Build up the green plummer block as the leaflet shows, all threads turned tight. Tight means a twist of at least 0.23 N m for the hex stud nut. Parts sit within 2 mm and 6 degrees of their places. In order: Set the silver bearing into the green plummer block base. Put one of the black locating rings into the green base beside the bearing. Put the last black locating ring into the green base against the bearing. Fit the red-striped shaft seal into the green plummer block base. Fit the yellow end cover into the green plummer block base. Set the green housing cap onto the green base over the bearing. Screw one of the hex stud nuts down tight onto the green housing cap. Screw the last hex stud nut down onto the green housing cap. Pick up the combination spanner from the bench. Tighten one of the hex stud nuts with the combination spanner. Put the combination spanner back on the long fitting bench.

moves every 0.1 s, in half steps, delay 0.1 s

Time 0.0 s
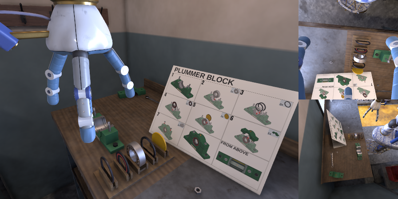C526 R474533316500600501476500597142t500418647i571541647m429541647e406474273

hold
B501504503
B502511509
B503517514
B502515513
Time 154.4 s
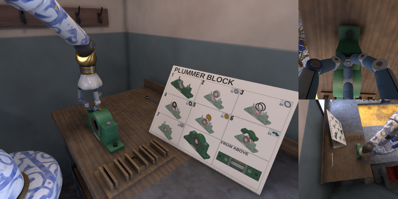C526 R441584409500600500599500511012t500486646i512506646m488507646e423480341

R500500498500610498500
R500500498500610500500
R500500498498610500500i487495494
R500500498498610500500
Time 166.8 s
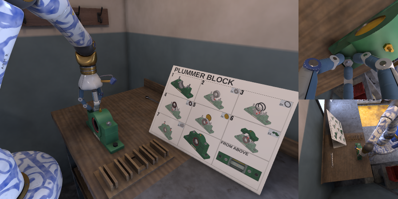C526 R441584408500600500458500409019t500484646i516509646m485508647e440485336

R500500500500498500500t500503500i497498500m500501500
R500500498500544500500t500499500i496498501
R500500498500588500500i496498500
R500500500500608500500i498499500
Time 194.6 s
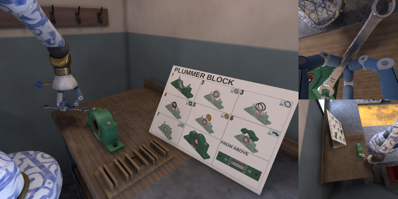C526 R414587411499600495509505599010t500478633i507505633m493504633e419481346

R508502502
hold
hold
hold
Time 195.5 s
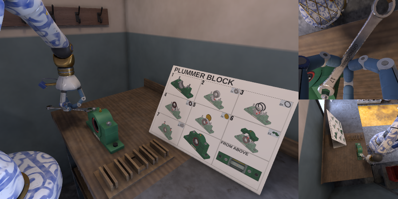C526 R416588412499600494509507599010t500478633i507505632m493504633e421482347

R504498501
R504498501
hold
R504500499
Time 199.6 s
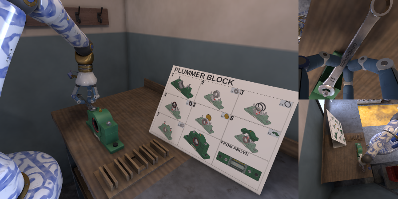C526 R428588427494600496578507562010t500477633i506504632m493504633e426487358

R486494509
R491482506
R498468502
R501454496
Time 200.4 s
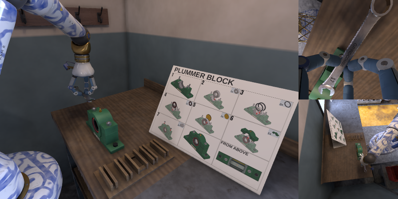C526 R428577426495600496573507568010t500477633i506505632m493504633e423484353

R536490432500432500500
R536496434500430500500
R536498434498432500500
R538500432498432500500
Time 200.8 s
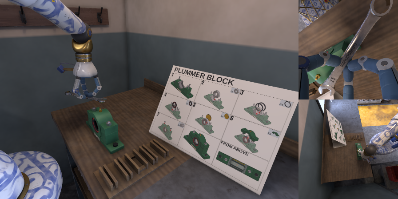C526 R435574411497600495532506595010t500477633i506505632m493504633e421480342

R538500432500432500500
R536498432500432500500
R536498432498430500500
R536498434498430500500
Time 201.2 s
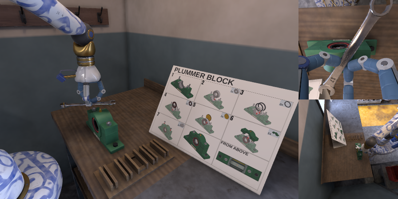C526 R444574396500600494481506598010t500477633i506505632m493504633e415477333

R538498432498430500500
R538498432500430500500
R539500430500430500500
R536500432498432500500
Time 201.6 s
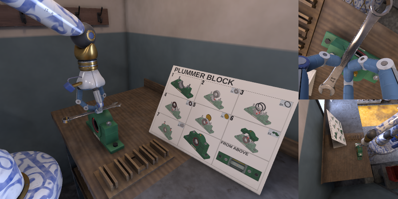C526 R452574382503600495435506576010t500477633i506505632m493504633e408475326

R536498432498430498500
R536500432500430498500
R536504432500430500500
R538512434498430500500
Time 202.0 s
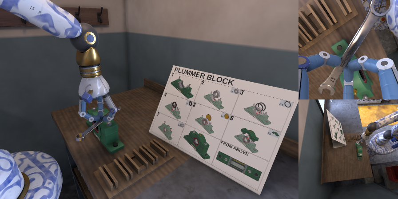C526 R460574367506600498406506534010t500477633i506505632m493504633e401474322

R535522438498432498500
R524536454500450498500
R512544472498470500500
R506542489498486500500
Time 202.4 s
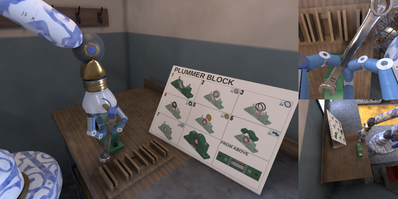C526 R468580354507600501401507488010t500477633i506505632m493504633e403474321

R502534498
R498518500
hold
hold
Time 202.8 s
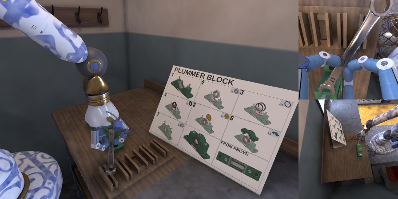C526 R468587353506600501402506482010t500477633i506505632m493504633e408475323

hold
hold
R498498508
R495500513502502500500
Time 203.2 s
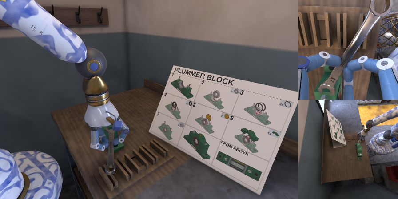C526 R468587353507600501402507482010t500477633i506505632m493504633e407475323

R493502515502504500500
R493502513
R496502509
R496502507
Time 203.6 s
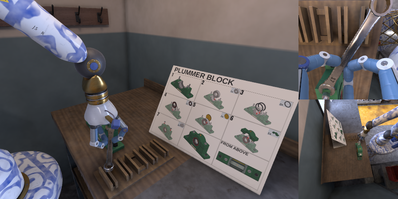C526 R467587356506600502402507484010t500477633i506505632m493504633e408475323

hold
hold
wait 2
R500500502
hold
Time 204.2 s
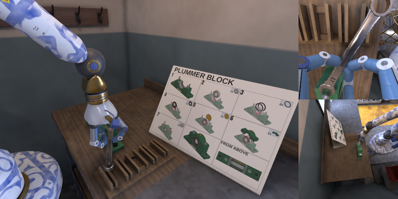C526 R467588357506600502402507484010t500477633i506505632m493504633e408475323

R500498502
R499498504
hold
R499500504
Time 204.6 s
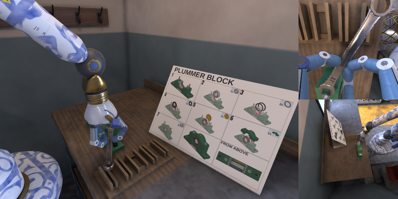C526 R466588357506600502402507484010t500477633i506505632m494504633e408475323

hold
R497498504
R497498505
R496498507
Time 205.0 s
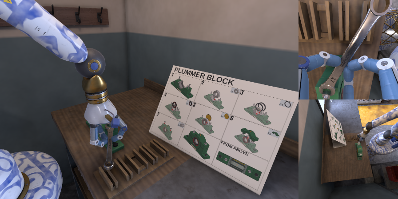C526 R466588358506600502402507484010t500477633i506505632m494504633e408475323

R496500509
R496500509
R496498507
hold
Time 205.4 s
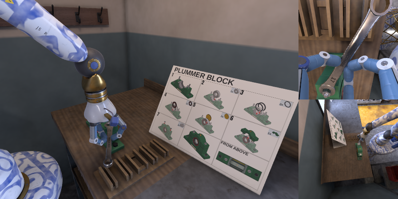C526 R465588360506600502402507484010t500477633i506505632m494504633e409475324

R500498502
hold
hold
R496500499500504500500
R494500499500508500500
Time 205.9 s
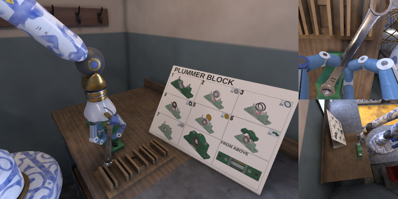C526 R465588361506600502402507484010t500477633i506505632m494504633e409475324

R492498500500512500500
R490498500500514500500
R490500500500514500500
R490500500500512502500
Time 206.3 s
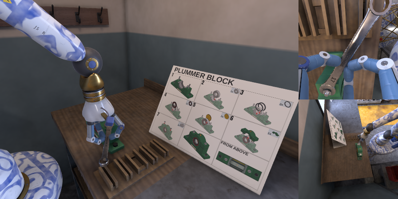C526 R464588361507600501401507492010t500477633i506504632m494504633e407475323

R490498498500508502500
hold
hold
hold
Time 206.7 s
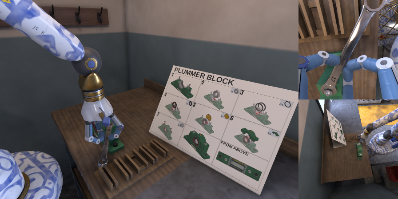C526 R463588361506600501400506498010t500475635i506502631m494503632e407475323

R502500498500488500500
R511500498500478500500
R511500498500484500500
R507500497
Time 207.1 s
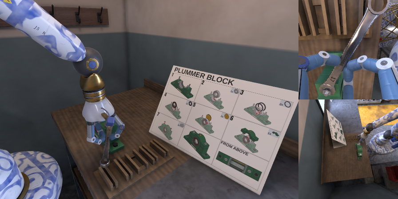C526 R464588361506600502401506488010t500476634i506504631m494504632e408475324

R504498493
R504498489
R507498485
R507496483
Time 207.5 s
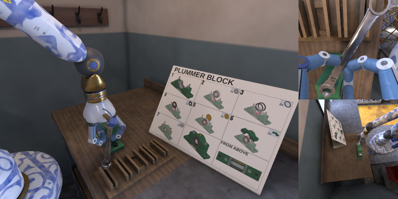C526 R465588359506600502401506487010t500477634i506504632m494504632e408475323

R504482489
R501468496
R500456502
R500450510500502500500
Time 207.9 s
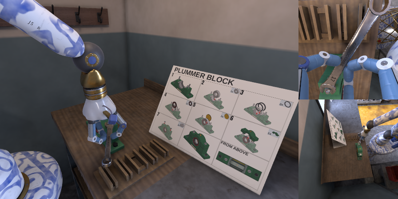C526 R466583357506600502401506487010t500477634i506504632m494504632e405475322

R501454533500516502500
R502464560499532506500
R502478582499544506500
R501490596501552506500
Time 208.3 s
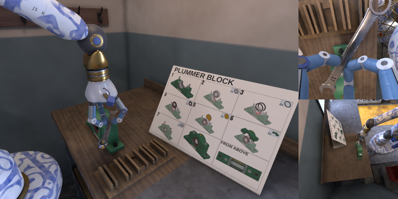C526 R466574366504600500400504503010t500477634i506504632m494504632e404475322

R501496606502556509500
R502500609504558509500e574514539
R504500609505560507500
R507500607505562507500
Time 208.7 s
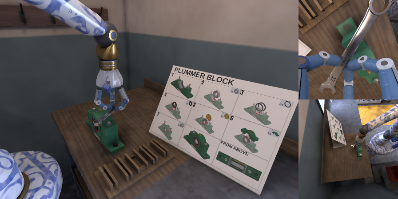C526 R466573389498600501410498544010t500477634i506504632m494504632e418477330

R512500611507562506500
R523500607507560506500
R536500603509562504500
R545502599509562504500
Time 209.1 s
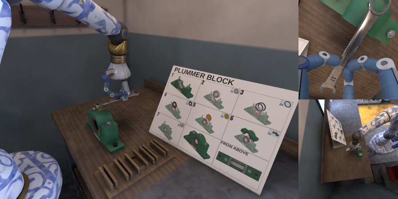C526 R469573413495600506440492579010t500477634i506504632m494504632e431483342

R555500593510560502500
R564500588510560502500
R571500584510560500500
R575500583511562498500
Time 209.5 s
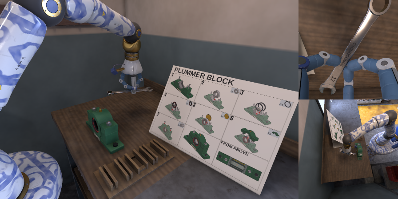C526 R481573433496599514481486597010t500477634i506504632m494504632e441493355

R577500581511562498500
R578502579511560498500
R573510574509558496500
R568518569509558494500
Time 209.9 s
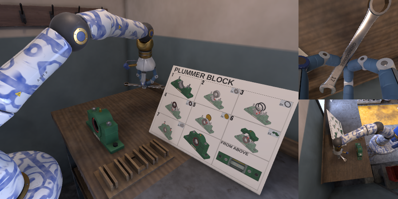C526 R497574451504598520525480595010t500477634i506504632m494504632e448509370

R552540553509554494500
R538562536507550493500
R525572526507548493500
R520574520506544493500
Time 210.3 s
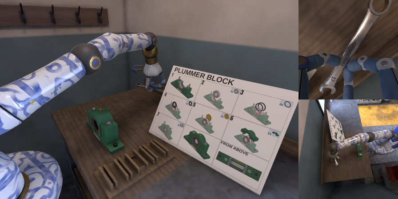C526 R507584461515597521559475577010t500477634i506504632m494504632e451529382

R517572516505530495500
R512568511503516496500
R507554506
R504540503500502498500
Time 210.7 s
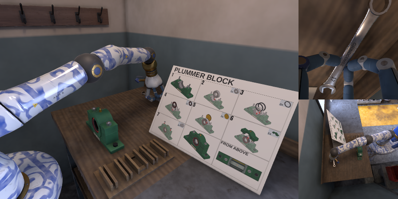C526 R510600464521596520572471563010t500477634i506504632m494504632e450537385

R502520500
R500506498
hold
hold
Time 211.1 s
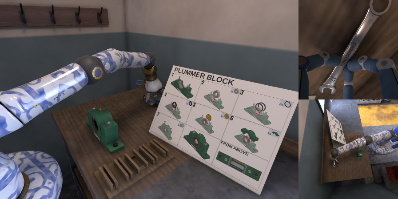C526 R510604464522596520572471563010t500477634i506504632m494504632e450539386

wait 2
R500504500
R498510500
R498512500
R498510498
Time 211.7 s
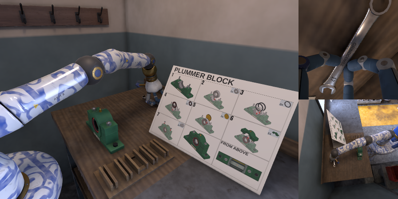C526 R510605464522596520572471563010t500477634i506504632m494504632e450539386

R500506500
R500502500
hold
hold
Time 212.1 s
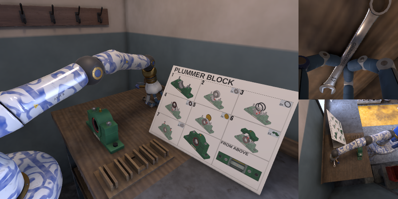C526 R510607464522596520572471563010t500477634i506504632m494504632e450539386

Rt500504498i498498499m503498498
Rt500501499i499499499m501499499
Rt500499500i501500500m499500500
Rt500498500i501501500m499501500
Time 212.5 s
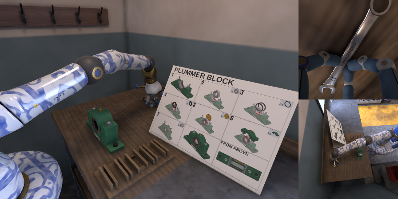C526 R510607464522596520572471563010t500476634i507504632m493504633e450539386

Rt500497500i505503500m495503500
Rt500494500i512507500m488507500
Rt500493500i514508500m486508500
Rt500497500
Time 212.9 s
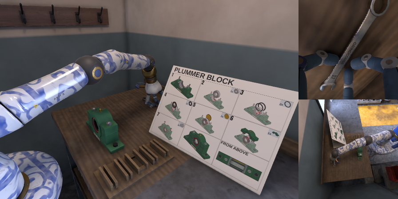C526 R510607464522596520572471563025t500472634i514508632m486509633e450539386

Rt500502499i506503501
Rt500504499
Rt500504499
hold
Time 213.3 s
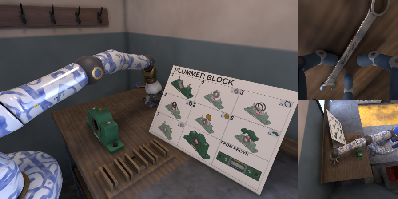C526 R510607464522596520572471563037t500472633i522513633m478513633e450539386

hold
R497484495
R493466493
R490452490
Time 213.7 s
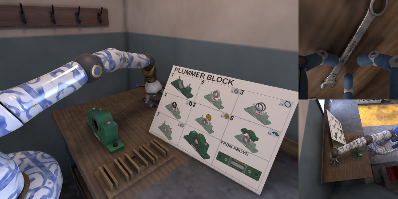C526 R510604464522596520572470563036t500474633i522513633m478513633e450537386

R486444487
R484438480
R482434476
R481430472
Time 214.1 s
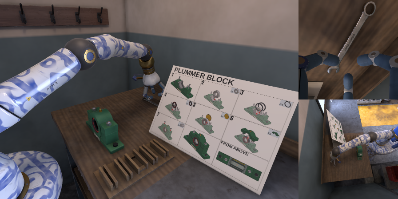C526 R507592460522595520572470563036t500474633i522513633m478513633e447525382

R480428467
R478426467
R478430469500500502500
R483444474
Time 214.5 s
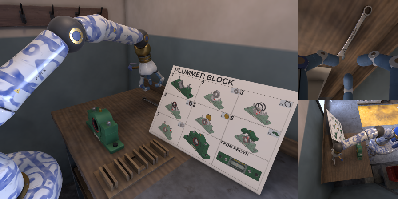C526 R502576454522595520572470563036t500474633i522513633m478513633e442511376

R488458479
R494478491
hold
hold
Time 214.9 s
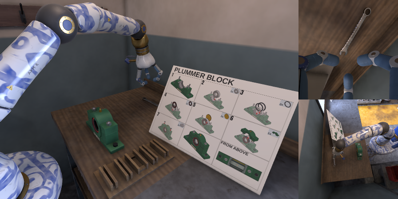C526 R500569450521596520572471563036t500474633i522513633m478513633e440504371

hold
hold
hold
hold
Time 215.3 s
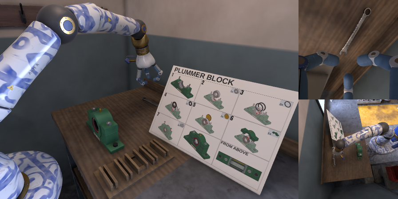C526 R500569450521596520572471563036t500474633i522513633m478513633e440504372

hold
hold
hold
hold
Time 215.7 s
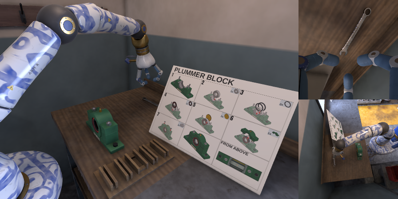C526 R500569450521596520572471563036t500474633i522513633m478513633e440504372

done
